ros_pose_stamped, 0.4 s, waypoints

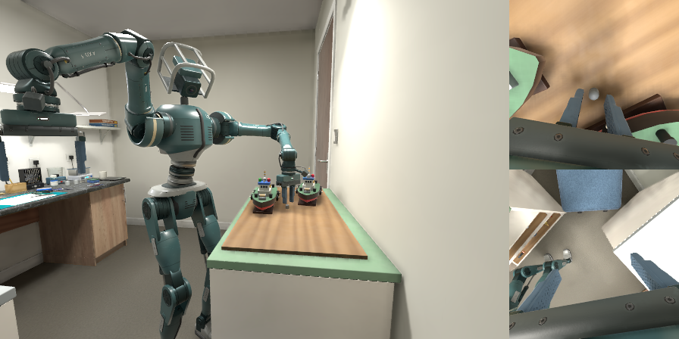R 355 -579 264, 0 0 -100, 0 -100 0, 110. L 478 218 51, 0 0 -100, -26 -97 0, 33. Base. Camera 995 -687 330, -61 78 -13, 79 62 0
right_pose: {position: {x: 0.3555, y: -0.5792, z: 0.2645}, orientation: {x: 1.000, y: 0.001, z: 0.001, w: 0.000}}
right_gripper: {position: 0.1100}
left_pose: {position: {x: 0.4783, y: 0.2178, z: 0.0510}, orientation: {x: 0.991, y: -0.130, z: 0.002, w: 0.000}}
left_gripper: {position: 0.0334}
base: {forward: 0.0000, left: 0.0000, turn_left: 0.000}

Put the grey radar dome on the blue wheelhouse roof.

right_pose: {position: {x: 0.3555, y: -0.5794, z: 0.2641}, orientation: {x: 1.000, y: 0.001, z: 0.001, w: 0.000}}
left_pose: {position: {x: 0.4776, y: 0.2177, z: 0.0271}, orientation: {x: 0.991, y: -0.131, z: 0.000, w: 0.000}}
left_gripper: {position: 0.0328}
base: {forward: 0.0001, left: -0.0001, turn_left: 0.000}
